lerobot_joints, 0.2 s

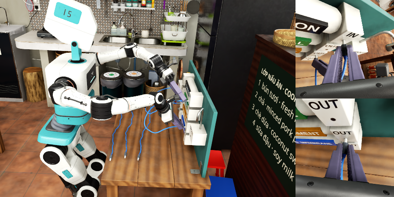R joints 100 41 -105 90 -100 45 -120, 655 -147 154, 57 30 -77, 4 -94 -34, 12. L joints 107 8 -96 70 -97 42 -91, 655 -137 312, 60 -55 -58, 2 -71 70, 12. Torso joints 310. Base. Camera 494 -1317 885, -2 90 -44, 100 4 4
{"right_j1.pos": 99.7, "right_j2.pos": 41.2, "right_j3.pos": -104.6, "right_j4.pos": 89.9, "right_j5.pos": -100.0, "right_j6.pos": 44.9, "right_j7.pos": -120.4, "right_grip.pos": 9, "left_j1.pos": 107.2, "left_j2.pos": 7.6, "left_j3.pos": -96.0, "left_j4.pos": 70.5, "left_j5.pos": -96.6, "left_j6.pos": 42.1, "left_j7.pos": -90.7, "left_grip.pos": 9, "t1.pos": 310.0, "forward.pos": 0.0, "left.pos": 0.0, "turn_left.pos": 0.0}

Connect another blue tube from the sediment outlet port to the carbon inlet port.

{"right_j1.pos": 99.5, "right_j2.pos": 40.6, "right_j3.pos": -104.6, "right_j4.pos": 88.9, "right_j5.pos": -100.2, "right_j6.pos": 44.6, "right_j7.pos": -120.5, "right_grip.pos": 0, "left_j1.pos": 106.7, "left_j2.pos": 7.1, "left_j3.pos": -96.0, "left_j4.pos": 68.7, "left_j5.pos": -96.7, "left_j6.pos": 41.5, "left_j7.pos": -91.6, "left_grip.pos": 0, "t1.pos": 310.2, "forward.pos": 0.0, "left.pos": 0.0, "turn_left.pos": 0.0}
